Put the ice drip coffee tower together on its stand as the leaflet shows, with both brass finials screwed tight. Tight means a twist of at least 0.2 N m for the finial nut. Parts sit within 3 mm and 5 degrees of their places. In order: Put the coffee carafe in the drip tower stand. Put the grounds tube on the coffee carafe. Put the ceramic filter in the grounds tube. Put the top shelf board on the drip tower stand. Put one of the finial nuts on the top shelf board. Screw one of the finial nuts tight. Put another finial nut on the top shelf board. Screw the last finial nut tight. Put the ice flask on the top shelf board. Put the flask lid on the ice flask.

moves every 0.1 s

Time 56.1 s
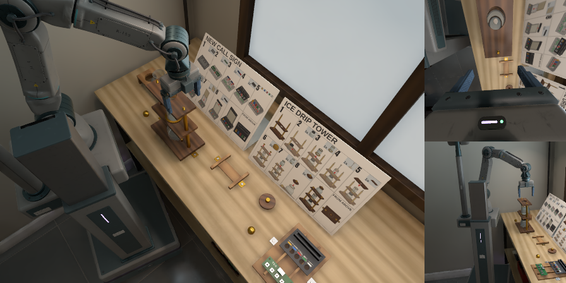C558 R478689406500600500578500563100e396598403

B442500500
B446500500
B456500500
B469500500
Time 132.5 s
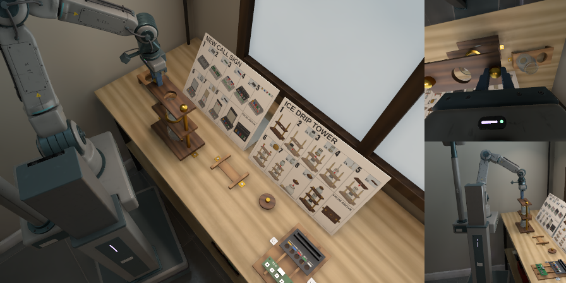C558 R450706447500600501444500583025e376608419

hold
hold
hold
R500500500500500500500
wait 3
R499500500500496500510
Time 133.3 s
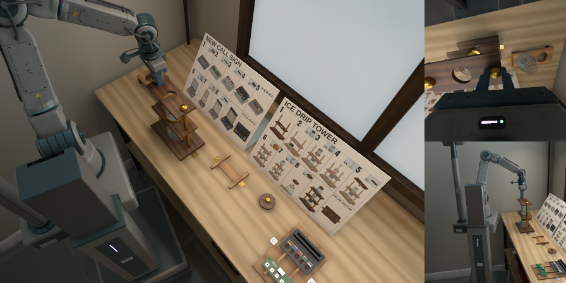C558 R450706447500600501445500583025e376608419

R499499500499477500500e500499499
R498499499499457500500
R498499499499448500500
R500499499500447500500e522485471
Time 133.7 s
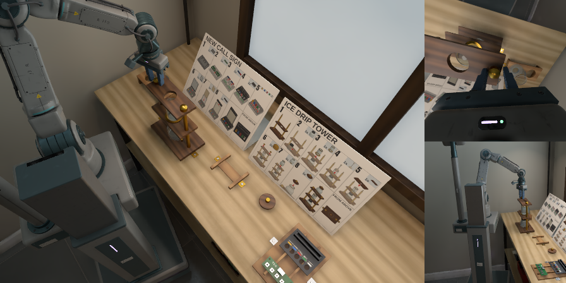C558 R449706447500600500411500545035e379605415

R501499500500447500500
R500499500500447500500
R500499500500447500500
R500499500500447500500
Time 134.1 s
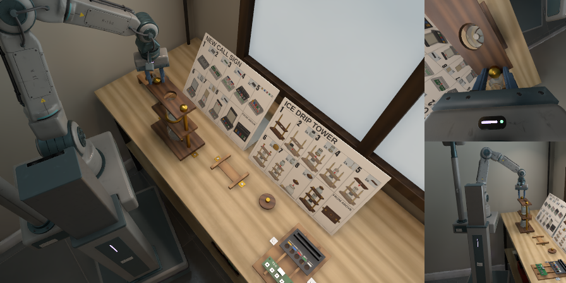C558 R449705447500600500405500470035e387601406

R500499500500447500500
R499500500500447500500
R499500500500447500500
R500500500500447500500
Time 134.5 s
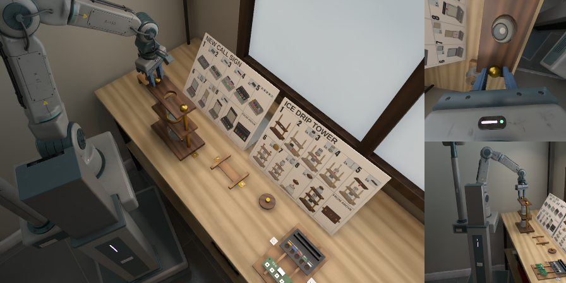C558 R449705447500600500453500412035e391600401

R500499500500447500500
R500499500500447499500
R500500500500447499500
R500500500500447500500
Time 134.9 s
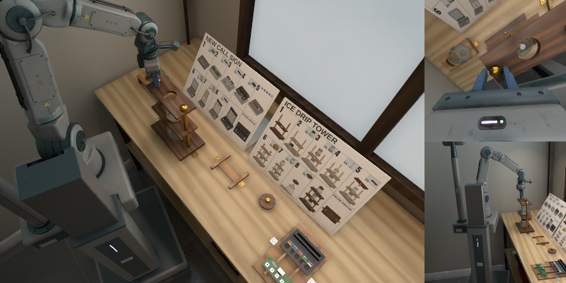C558 R449705447500600500519500402035e393599398

R500500500500447500500
R500499500500447500500
R500499500499447499500
R500500500499447499500
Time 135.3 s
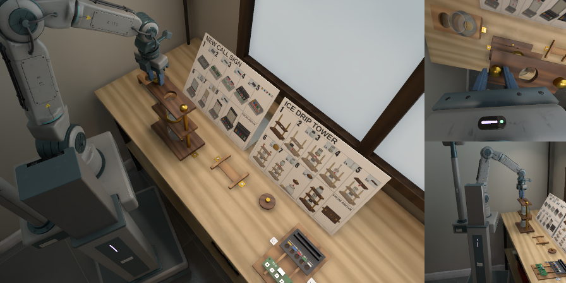C558 R449705447500600500588500452035e395599397

R500500500500447500500
R500500499500451500500
R500499500500469500500
R499500500500488500500
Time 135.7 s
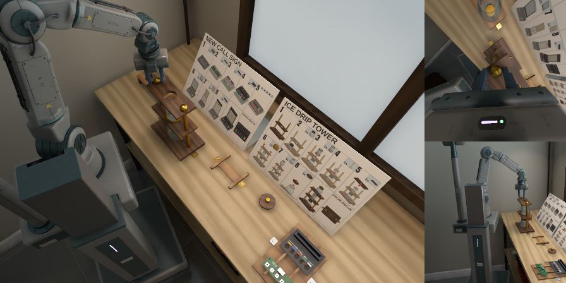C558 R449705447500600500599500515035e396599396

R500500500
hold
R500500500500504500465
R500500500500523500500
